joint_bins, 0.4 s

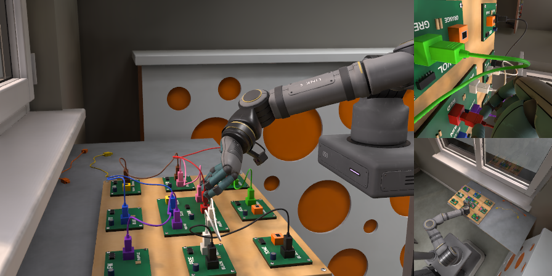R joints -81 77 -75 109 -34 -65 25, 547 262 856, 73 1 -68, 3 100 4, 3, tips 14 27 90, 15 49 92, 6 38 53. Torso joints 510. Base. Camera 672 1029 1133, -17 -96 -22, -98 17 -1

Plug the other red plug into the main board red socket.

128 128 129 129 130 129 128 0 129 132 126 129 125 126 128 128 128 128 128 128 128
